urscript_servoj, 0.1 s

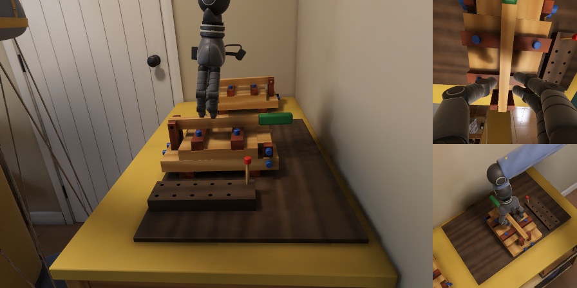R joints 88 39 -112 101 -71 1 -105, 695 -233 175, -13 1 -99, -24 -97 2, 33, tips 0 -29 177, 15 27 179, -15 27 178. Torso joints 919. Base. Camera 605 -980 394, 12 91 -40, 98 -17 -8
servoj([1.5395, 0.6893, -1.9464, 1.7683, -1.2447, 0.0132, -1.8261])
rq_move(200)
set_thumb([0.000, -0.029, 0.177])
set_index([0.015, 0.027, 0.179])
set_middle([-0.015, 0.027, 0.178])
set_torso([0.919])
set_base([0.000, 0.000, 0.0000])

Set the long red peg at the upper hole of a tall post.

servoj([1.5433, 0.6888, -1.9447, 1.7686, -1.2505, 0.0184, -1.8257])
rq_move(199)
set_index([0.015, 0.028, 0.179])
set_base([0.000, 0.000, -0.0003])
